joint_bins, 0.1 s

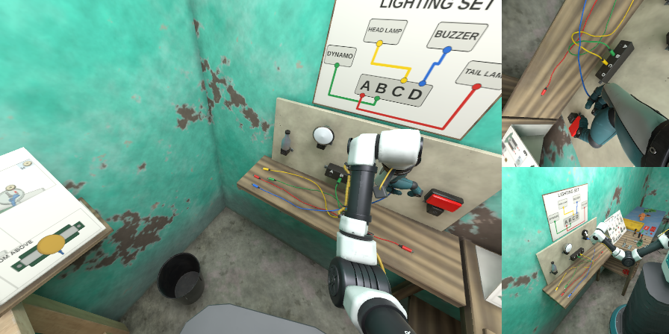R joints 42 -2 93 -31 -109 -75, 521 -345 218, -7 -85 -52, 63 37 -68, 10, tips 18 30 107, 18 64 108, 7 44 74, -10 40 66, -22 39 60. Torso joints 342. Base. Head 13 41. Camera 94 16 648, 71 17 -68, 22 -98 -1

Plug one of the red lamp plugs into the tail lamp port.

119 135 146 135 125 147 26 128 128 128 128 128 128 128 128 128 128 128 128 128 128 128 128 128 128 128 128 128
